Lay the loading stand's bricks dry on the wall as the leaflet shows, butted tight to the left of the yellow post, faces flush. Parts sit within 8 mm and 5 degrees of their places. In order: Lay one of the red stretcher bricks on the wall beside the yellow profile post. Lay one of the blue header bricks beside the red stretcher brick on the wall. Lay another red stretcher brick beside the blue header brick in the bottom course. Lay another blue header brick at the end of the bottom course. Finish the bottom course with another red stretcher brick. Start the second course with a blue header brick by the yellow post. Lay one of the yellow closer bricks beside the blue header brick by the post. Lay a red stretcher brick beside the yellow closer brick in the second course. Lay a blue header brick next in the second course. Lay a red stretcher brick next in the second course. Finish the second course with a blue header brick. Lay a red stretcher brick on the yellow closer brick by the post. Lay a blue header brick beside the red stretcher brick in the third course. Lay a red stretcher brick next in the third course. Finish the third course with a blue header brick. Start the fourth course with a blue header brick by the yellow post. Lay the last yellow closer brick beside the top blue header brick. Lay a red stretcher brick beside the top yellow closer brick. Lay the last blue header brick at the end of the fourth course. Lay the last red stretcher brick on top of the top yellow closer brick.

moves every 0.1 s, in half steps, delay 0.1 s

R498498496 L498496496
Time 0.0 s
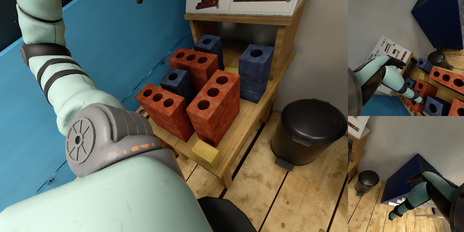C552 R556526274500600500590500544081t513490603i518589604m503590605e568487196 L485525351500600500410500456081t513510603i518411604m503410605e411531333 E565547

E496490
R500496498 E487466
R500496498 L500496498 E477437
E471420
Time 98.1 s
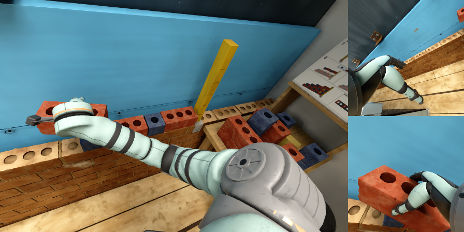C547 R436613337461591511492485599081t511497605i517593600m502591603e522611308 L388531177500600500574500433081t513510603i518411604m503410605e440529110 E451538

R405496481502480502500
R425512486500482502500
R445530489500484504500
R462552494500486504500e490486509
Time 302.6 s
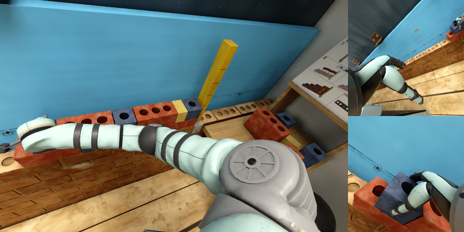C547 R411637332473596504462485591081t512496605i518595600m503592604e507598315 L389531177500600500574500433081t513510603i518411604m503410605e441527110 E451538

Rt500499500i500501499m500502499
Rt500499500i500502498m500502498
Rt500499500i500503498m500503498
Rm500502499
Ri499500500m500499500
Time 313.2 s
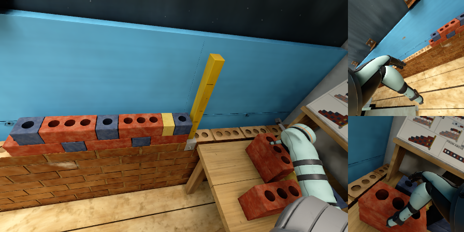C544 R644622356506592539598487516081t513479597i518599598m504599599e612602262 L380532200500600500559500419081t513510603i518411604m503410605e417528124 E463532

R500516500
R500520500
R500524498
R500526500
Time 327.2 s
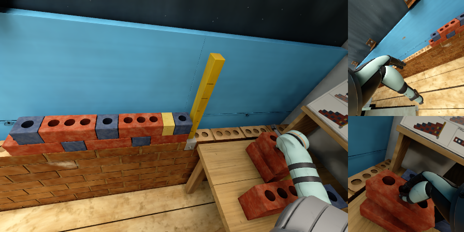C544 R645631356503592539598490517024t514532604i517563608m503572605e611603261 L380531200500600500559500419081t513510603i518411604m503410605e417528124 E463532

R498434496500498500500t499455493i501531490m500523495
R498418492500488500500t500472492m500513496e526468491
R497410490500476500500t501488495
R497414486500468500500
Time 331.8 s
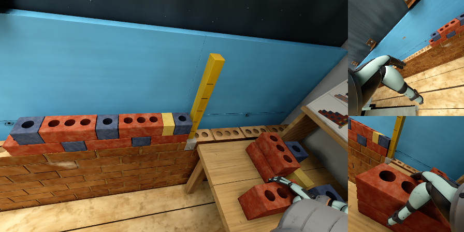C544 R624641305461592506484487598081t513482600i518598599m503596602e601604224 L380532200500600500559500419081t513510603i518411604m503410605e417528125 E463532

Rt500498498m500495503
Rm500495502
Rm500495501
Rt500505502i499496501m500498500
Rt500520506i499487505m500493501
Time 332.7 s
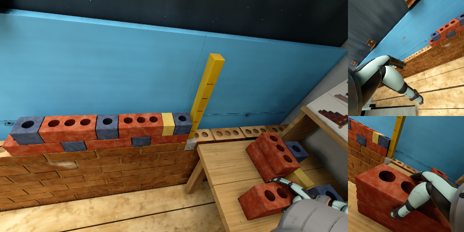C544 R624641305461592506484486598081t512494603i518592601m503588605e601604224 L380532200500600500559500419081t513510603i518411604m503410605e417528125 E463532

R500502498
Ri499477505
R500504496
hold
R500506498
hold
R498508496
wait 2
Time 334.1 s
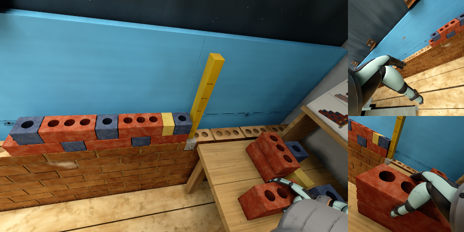C544 R624641304460591507484486598081t512494604i518593601m503588605e601604224 L380531200500600500559500419081t513510603i518411604m503410605e416528124 E463532

R500468498
R500466498
R500472498
R502476498t502533500m501487500
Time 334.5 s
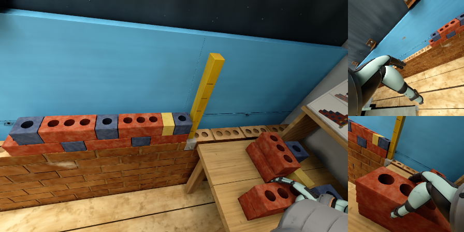C544 R623638304460592506484487598081t511493603i517588603m502586606e602602222 L380531200500600500559500419081t513510603i518411604m503410605e416528124 E463532

hold
R500484498
R502474498
hold
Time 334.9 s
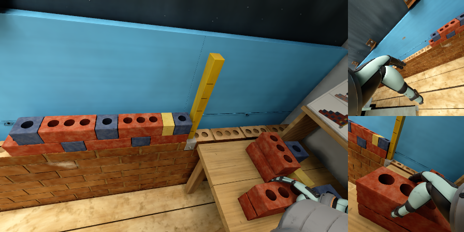C544 R623637304460592506484487598081t510494604i517589603m502587606e602602222 L380531200500600500559500419081t513510603i518411604m503410605e416528124 E463532

hold
R500494496
R500500496
R502500498e490512507
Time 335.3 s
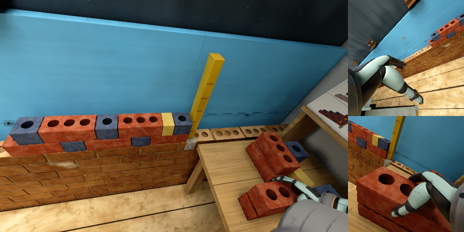C544 R623637304460592506484487598081t511494604i517589603m502587606e602601222 L380531200500600500559500419081t513510603i518411604m503410605e416528124 E463532

R500508498t502524502i500485503m501489500e492512508
R498504498t501508501i500495501m500496500
Rt500499500i500501500m500501500
Ri500501500m500501500
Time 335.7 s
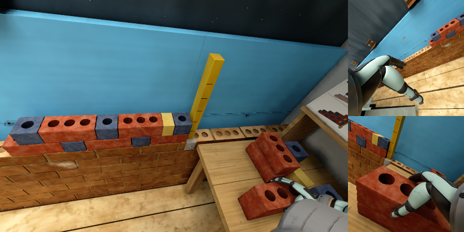C544 R624639305460591507485486598081t510494604i517591602m502589606e601603224 L380532200500600500559500419081t513510603i518411604m503410605e416528125 E463532

Rt501498500i500500499m500501499
Rt501498500i500501499m500502499
Rt501495499i500506496m500506496
Rt502488494i500514491m501511493
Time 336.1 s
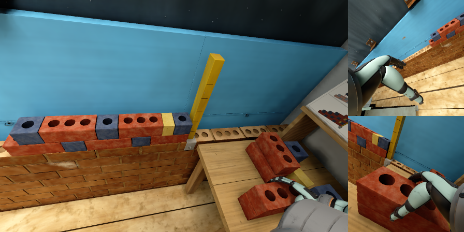C544 R624639305461592507484486598081t510489603i517593601m502591605e601603224 L380532200500600500559500419081t513510603i518411604m503410605e417528125 E463532

Rt502487493i500512493m501508495
Rt502490492i500507496
Rt500498498i500500501
Rt501502501i500497502
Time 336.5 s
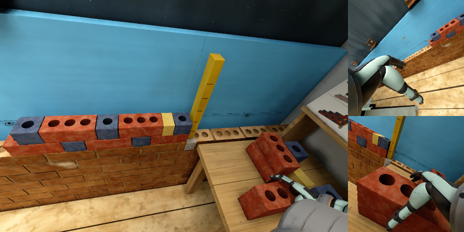C544 R624639305461592506484487598081t512475595i517605594m503600599e602603224 L380532200500600500559500419081t513510603i518411604m503410605e417528125 E463532

Rt501504502i500496503
Rt501503501i500496503
Ri500497503
hold
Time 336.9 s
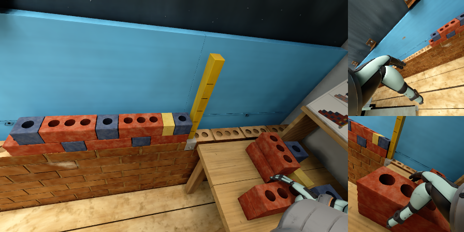C544 R624639305461592506484487598081t513479597i517601597m503600599e602603224 L380532200500600500559500419081t513510603i518411604m503410605e417528125 E463532

Rt501500500
hold
Rt500499500
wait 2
R502502498500502500500
R504506498
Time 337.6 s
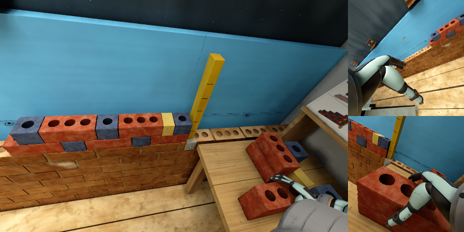C544 R624639305461592506484487598081t513479598i517600599m503600599e602603224 L380532200500600500559500419081t513510603i518411604m503410605e417528125 E463532

R502508498
R500508500498500500500
hold
R502500498
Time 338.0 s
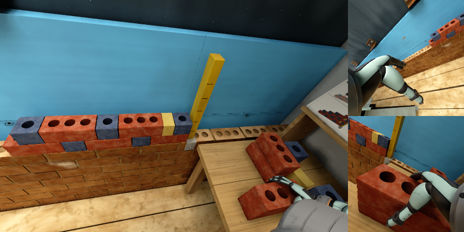C544 R624641304461592506485487598081t513479598i517600598m503600599e601604224 L380532200500600500559500419081t513510603i518411604m503410605e417528125 E463532

R502498498t500502502i500496502m500498502
Rt500505503i500496502m500495503
Rm500495503
Rm500494503
Rt500498499m500495503
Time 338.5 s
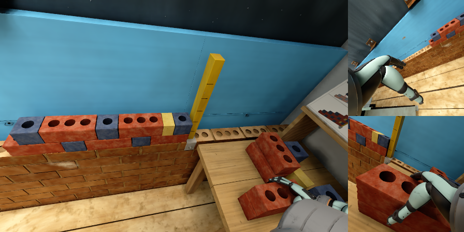C544 R624641304461592506485488598081t513483600i518599599m503596602e601604224 L380532200500600500559500419081t513510603i518411604m503410605e417528125 E463532

Rt500496498m500495503
Rm500495502
Rt500506502i500493503m500498500
Rt500522506i500484505m500493500
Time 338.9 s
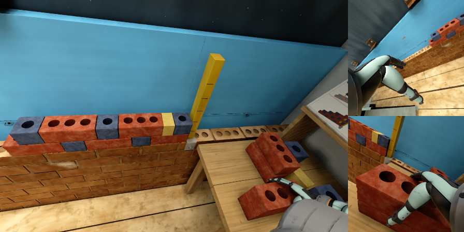C544 R624641304461592506485488598081t513480599i518599599m503591605e601604224 L380532200500600500559500419081t513510603i518411604m503410605e417528124 E463532

Rt501536506i499476506m500488501
Rt501536503i499474505m500486501
Ri499473505m500483501
Rt501529501
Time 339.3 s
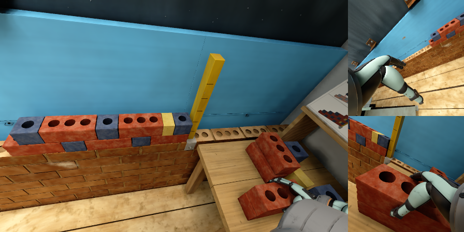C544 R624641305461592506485487598081t513495603i518592601m503588605e601604224 L380532200500600500559500419081t513510603i518411604m503410605e417528125 E463532

hold
hold
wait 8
R500498498
hold
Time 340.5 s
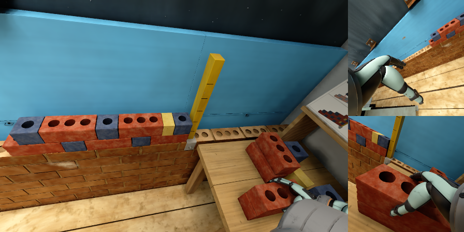C544 R624641305460592506485487598081t513495604i518592601m503588605e601604224 L380532200500600500559500419081t513510603i518411604m503410605e417528125 E463532

hold
R500496498
Rt501528500m501482501
hold
hold
R500494498
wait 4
R500492498
hold
hold
R500490498t501527500i498473505m501481501
hold
hold
hold
R500488498
hold
hold
hold
R500486498
hold
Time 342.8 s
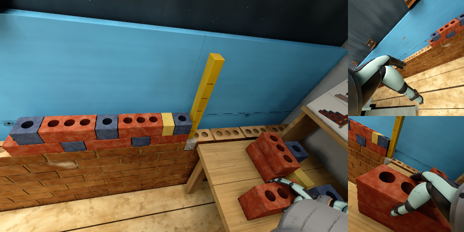C544 R624641304460592506485487598081t512495604i517592601m503589605e601603223 L380531200500600500559500419081t513510603i518411604m503410605e416528124 E463532

R502486498
R502484498
hold
R500484498t501526500
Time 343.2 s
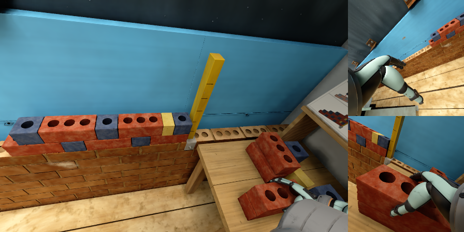C544 R624640304460592506485488598081t513495604i517592601m503588605e601603223 L380531200500600500559500419081t513510603i518411604m503410605e416528124 E463532

R500482498
R502482498
R502480498t501532500i500476505m501486501
R500480496
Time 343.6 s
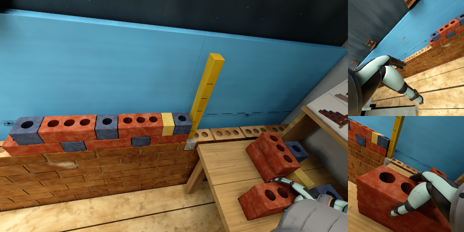C544 R624640304460592505485488598081t513495604i517591602m503588605e601603223 L380531200500600500559500419081t513510603i518411604m503410605e416528124 E463532

R500480496
R502480496
R502480498
hold
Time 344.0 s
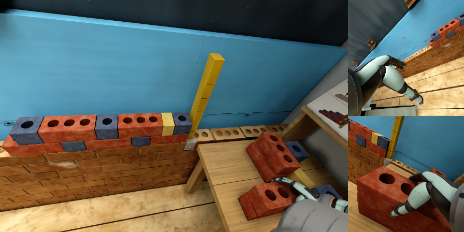C544 R624638304460592505485488598081t511495604i517591602m502588606e602602222 L380531200500600500559500419081t513510603i518411604m503410605e416528124 E463532

hold
hold
R500484496
R500482496
hold
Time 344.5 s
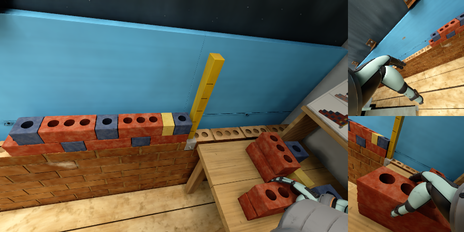C544 R624638304460592505485488598081t511495604i517591602m503588606e602602222 L380531200500600500559500419081t513510603i518411604m503410605e416528124 E463532

R500482498
R500482498
R504470498
hold
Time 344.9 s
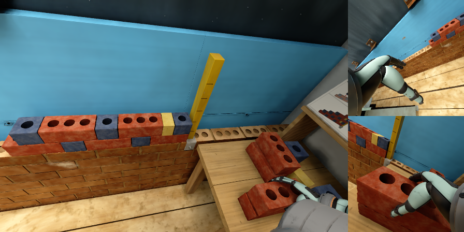C544 R624637304460592505485488598081t511495604i517591602m503588606e602602222 L380531200500600500559500419081t513510603i518411604m503410605e416528124 E463532

hold
R500488496
hold
hold
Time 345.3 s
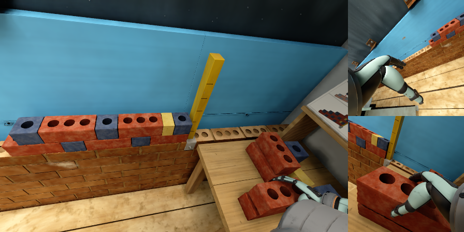C544 R624636304460592505485488598081t511495604i517591602m503588606e603601222 L380531200500600500559500419081t513510603i518411604m503410605e416528124 E463532

hold
R500484496
R498482496
hold
hold
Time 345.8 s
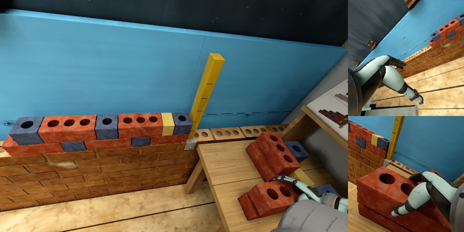C544 R624636304460592505485488598081t511495604i517591602m503588606e602601222 L380531200500600500559500419081t513510603i518411604m503410605e416528124 E463532

hold
R500482496
R498478498
R490474503502500498500
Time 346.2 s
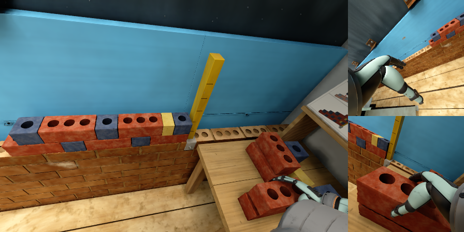C544 R623635304460592505485488598081t511495604i517591602m503588606e602601221 L380531200500600500559500419081t513510603i518411604m503410605e416528124 E463532

R480472507
R465474514
R449476523e484516503
R434476533e478524507
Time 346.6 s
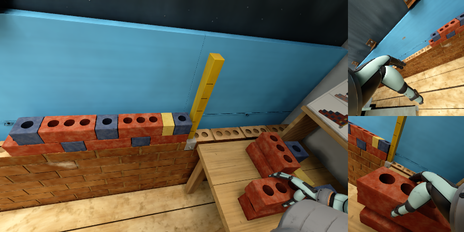C544 R617633307461592506485488598081t511495604i517591602m502588606e602601221 L380531200500600500559500419081t513510603i518411604m503410605e416528124 E463532

R420478540e480522509
R412478545e481522513
R410478547504500502500e483524519
R410476549e485524525
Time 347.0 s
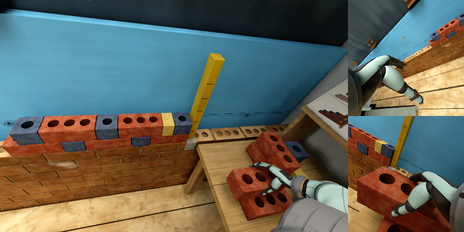C544 R599631316461592506485488598081t511495604i517591602m503588606e596607223 L380532200500600500559500419081t513510603i518411604m503410605e416528124 E463532

R410474551e499516528
R410470551e525496527
R410468549e530496535
R410466549504498502500e513512549
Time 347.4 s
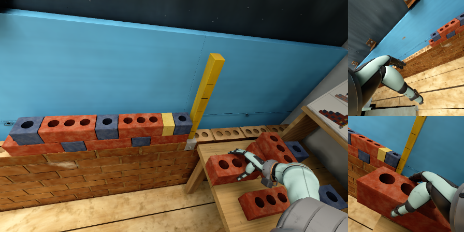C544 R578629326461592506486487598081t511495604i517591602m503588606e596610229 L380532200500600500559500419081t513510603i518411604m503410605e417528124 E463532

R410466549e495526562
R410464549504500500500e486530571
R410462547504500500500e482530575
R410458543
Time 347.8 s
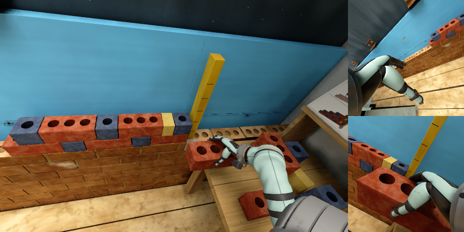C544 R557624337460591508485485598081t511495604i517591602m503588606e594616242 L380532200500600500559500419081t513510603i518411604m503410605e417528124 E463532

R410456541
R412456543504500502500e458522586
R412456545
R414456548504498500500
